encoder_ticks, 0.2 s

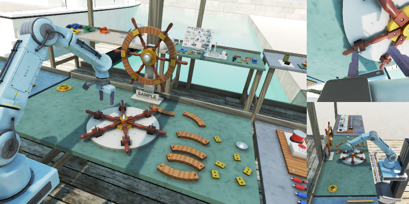R joints -10 39 -23 93 0 64 -22, 594 -52 117, -5 1 -100, -26 -97 1, 66. Torso joints 526. Base. Camera -250 -608 651, 84 26 -48, 34 -94 8
1940,2489,1785,3109,2048,2777,1794,66,526,0,0,2048

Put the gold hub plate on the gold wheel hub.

1881,2547,1755,3009,2075,2900,1983,66,526,0,0,2048
